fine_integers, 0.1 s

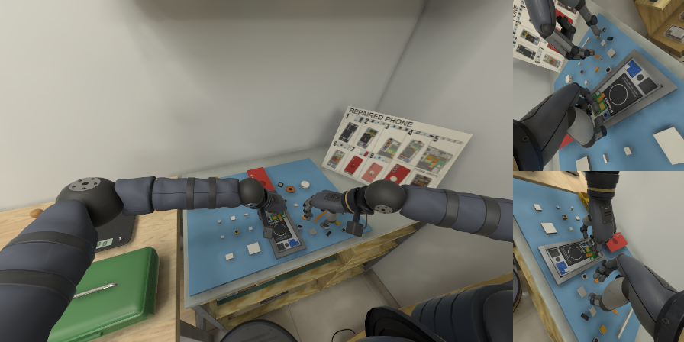R 372 -279 968, 0 0 -100, 83 56 0, 30, tips 15 25 125, 23 69 125, 6 70 125, -10 40 66, -22 39 60. L 449 -148 923, 23 15 -96, -14 98 12, 5, tips 17 -32 107, 18 -61 109, 7 -43 68, -9 -41 61, -21 -40 55. Base. Camera 131 -21 1458, 71 -18 -68, -24 -97 0
37163,-27939,96815,14715,27683,-28,2981,1482,2459,12462,2338,6920,12521,634,6960,12494,-958,4038,6633,-2162,3924,6002,44920,-14768,92313,-1762,28915,1981,460,1715,-3247,10663,1784,-6085,10870,666,-4329,6842,-948,-4078,6112,-2144,-4040,5520,0,0,0

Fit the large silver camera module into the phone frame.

37165,-27925,96820,14714,27680,-30,3025,1540,2407,12385,2342,6927,12520,631,6968,12491,-958,4039,6640,-2147,3926,6013,45490,-14616,93597,-1778,28917,1994,428,1711,-3302,10653,1827,-6035,10769,665,-4344,7273,-948,-4078,6312,-2144,-4040,5720,-1,1,-1
